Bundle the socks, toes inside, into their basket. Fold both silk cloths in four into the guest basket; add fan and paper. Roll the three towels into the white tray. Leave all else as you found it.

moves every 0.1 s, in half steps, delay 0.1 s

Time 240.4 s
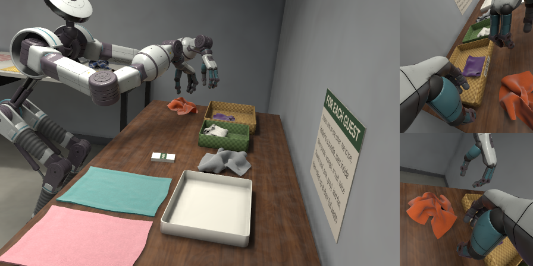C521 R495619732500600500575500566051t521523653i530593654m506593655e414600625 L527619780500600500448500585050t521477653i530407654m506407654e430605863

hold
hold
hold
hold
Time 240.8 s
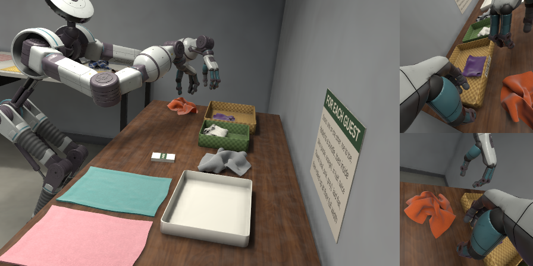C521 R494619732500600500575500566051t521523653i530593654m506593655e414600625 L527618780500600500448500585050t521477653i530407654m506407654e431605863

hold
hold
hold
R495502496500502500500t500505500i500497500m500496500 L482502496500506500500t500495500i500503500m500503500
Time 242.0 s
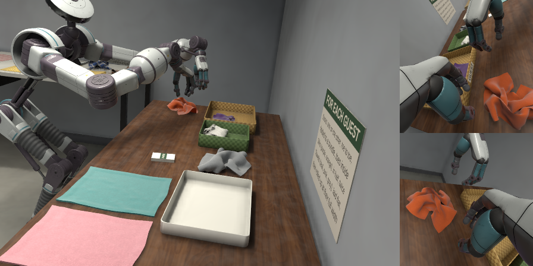C521 R491621727500600500578500562040t521529653i530589654m506588655e410602620 L511621776501600500465500594040t521472653i530412654m506412654e425608868

R489506489500504500500 L454502490500514500500e488500514
R489506489500506500500 L454504490498516501500e488502514
R489508489 L454506490498516501500e488502514
R487508490498504501500 L458510492500514503500e490506510
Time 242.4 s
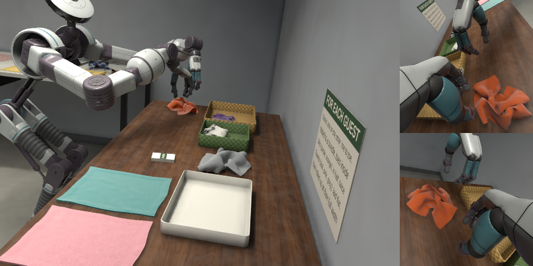C521 R489622725501600500580499560041t521528653i530588655m506588654e409603618 L503621774501600500473500596040t521472653i530412654m506412654e423609871

R487510490498504501500 L461512492501512502500
R486512491500506500500 L463514491501512502500
R486514488501506502500 L461514489500512500500
R486512488500504500500 L461514489498512501500
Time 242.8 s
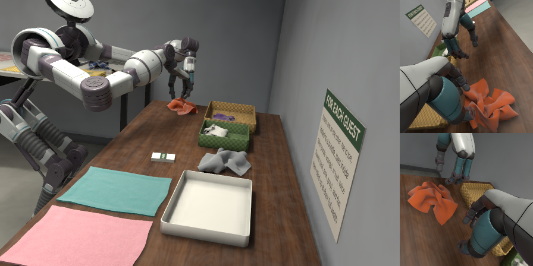C521 R485625723500600500582500557041t521528653i530588655m506588654e406604615 L493624772501600500484500599040t521472653i530412654m506412654e421611873

R487512490500504500500 L463514491500512503500
R486512491498504501500 L464514492501512502500
R487512490498506501500 L464516492500512500500
R487512490500506500500 L461516492500512500500
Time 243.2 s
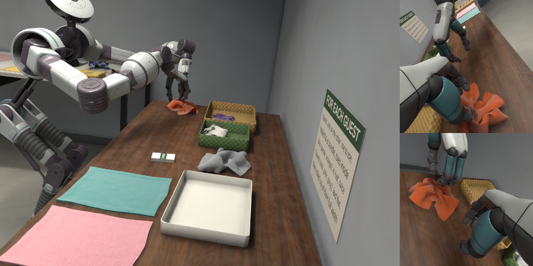C521 R483627721500600499584501554041t521528653i530588655m506588654e403605612 L486627770500600501492499600040t521472653i530412654m506412654e419613875

R487512490500504500500 L464514492501510502500
R491506494 L475508494
hold
hold
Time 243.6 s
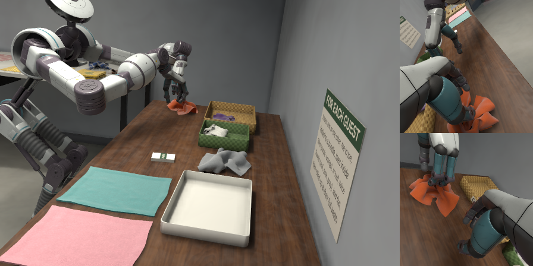C521 R480629719500600500586500552041t521528653i530588655m506588654e402606611 L479629769500600501498499600040t521472653i530412654m506412654e417614876

hold
hold
L499510496t500498500i500501500m500502500
L498520494t500495500i500505500m500505500
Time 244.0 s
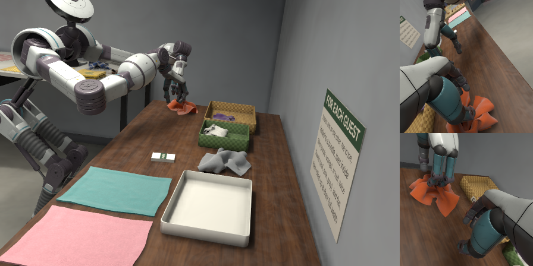C521 R481629719500600499585501552041t521528653i530588655m506588654e402606611 L479629769500600501498499600040t521472653i530412654m506412654e418614875

L497528492500498500500t500495500
L497526492500496500500t500495500i500505500m500505500
L497528492i500501500m500501500
L498528494500496500500t501488497i500507498m500504499e494504505
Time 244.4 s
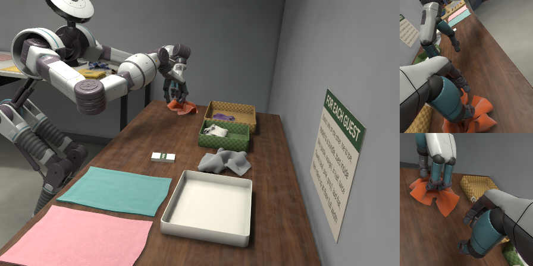C521 R481629719500600499585501552041t521528653i530588655m506588654e402606611 L479634767500600501496499600029t521467653i530417654m506417654e417616875

L498528494t500499500i500502500m500502500
L496526495t500494498i500505499m500503499
L497526492500498500500t499505501i500497501m500500501
L497526492500496500500i500498501
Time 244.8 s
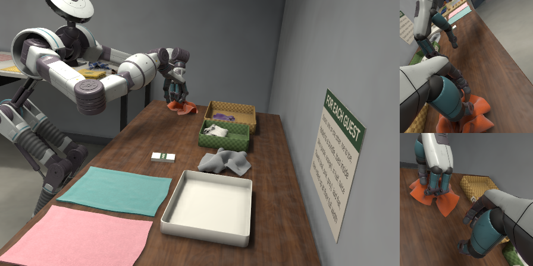C521 R481629719500600499585501552041t521528653i530588655m506588654e402606611 L478639766500600501495499600021t522462652i530421654m506420654e416617876

L498522494i500498501
L499518498
L500512500
L500512500
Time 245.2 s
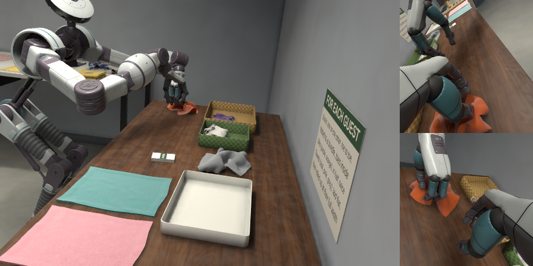C521 R481629719500600499585501552041t521528653i530588655m506588654e402606611 L478644765500600501493499600025t521465653i530419655m506419655e415619876

L499514498
L499514498
L499514498
L500512500
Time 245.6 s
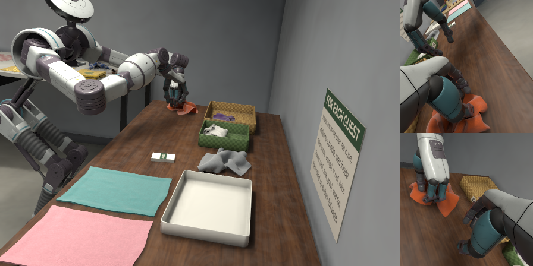C521 R481629719500600499585501552041t521528653i530588655m506588654e402606611 L478647765500600501493499600025t521465653i530419655m506419655e414621876

L500508500
hold
hold
L500508500
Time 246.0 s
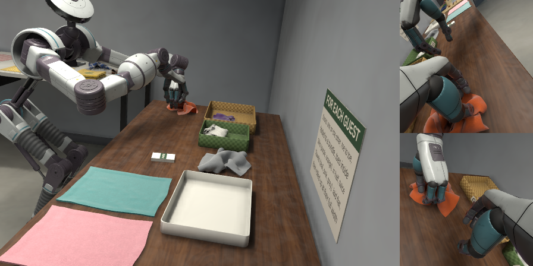C521 R481629719500600499585501552041t521528653i530588655m506588654e402606611 L478648765500600501493499600025t521465653i530419655m506419655e414621876

L500514500
L500518500
L500514500
L500510500
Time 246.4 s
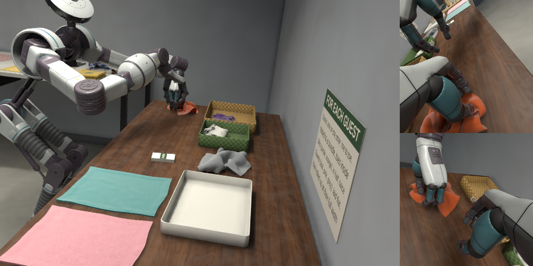C521 R481629719500600499585501552041t521528653i530588655m506588654e402606611 L478651765500600501493499600025t521465653i530419655m506419655e413622876

hold
R500502500 Lt501500501
hold
hold
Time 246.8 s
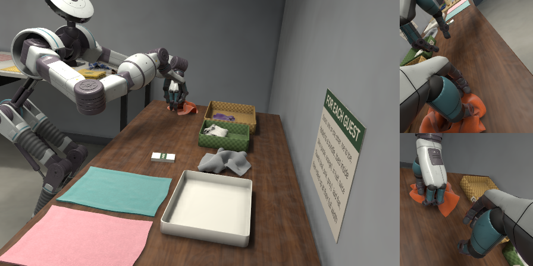C521 R480629719500600499585501552041t521528653i530588655m506588654e402606611 L478651765500600502493498600025t521464653i530419655m506419655e413622876

L500506500
L500508500
Lt501501500
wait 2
Lt501496500i500504500m500504500
Lt500495500i500505500m500506500
Li500505500
Lt500495500i500506500m500506500
